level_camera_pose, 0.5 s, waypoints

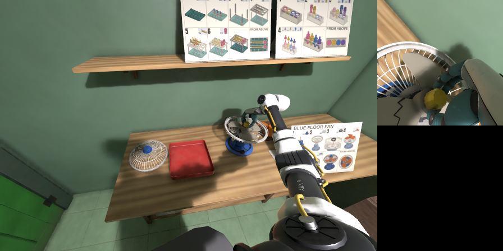R 367 494 619, 0 100 0, -43 0 90, 32, tips 15 23 124, 24 71 125, 6 71 125, -10 43 56, -22 42 51. Base. Camera 704, 0 63 77, 100 0 0
R592623405500600500457500590032t500500500i500500500m500500500r500500500l500500500 B500500500

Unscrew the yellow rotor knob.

R592623404500600500543500590036t500498500m500502500r500498505l501497506
